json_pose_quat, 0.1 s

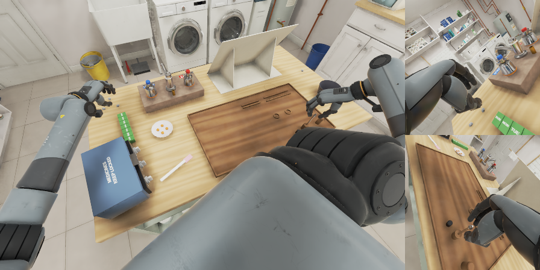R 139 -694 116, 1 0 -100, 92 40 1, 23, tips 17 27 123, 25 66 125, 6 66 124, -13 40 67. L 745 -79 148, 33 -33 -89, -62 63 -47, 32, tips 17 -23 124, 26 -71 125, 6 -71 124, -15 -71 121. Base. Head -40 57. Camera 104 -46 634, 42 -36 -83, -65 -76 0
{"right": {"position": [0.139, -0.694, 0.116], "rotation": [0.002, 0.548, 0.837, 0.003], "gripper": 0.023, "thumb": [0.017, 0.027, 0.123], "index": [0.025, 0.066, 0.125], "middle": [0.006, 0.066, 0.124], "ring": [-0.013, 0.040, 0.067]}, "left": {"position": [0.745, -0.079, 0.148], "rotation": [0.093, -0.367, 0.899, -0.221], "gripper": 0.032, "thumb": [0.017, -0.023, 0.124], "index": [0.026, -0.071, 0.125], "middle": [0.006, -0.071, 0.124], "ring": [-0.015, -0.071, 0.121]}, "base": [0.000, 0.000, 0.000], "head": [-0.703, 0.987]}

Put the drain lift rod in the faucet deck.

{"right": {"position": [0.139, -0.694, 0.103], "rotation": [0.002, 0.548, 0.836, 0.002], "index": [0.025, 0.066, 0.124]}, "left": {"thumb": [0.017, -0.022, 0.124], "middle": [0.006, -0.070, 0.125]}, "base": [0.000, 0.000, -0.001]}
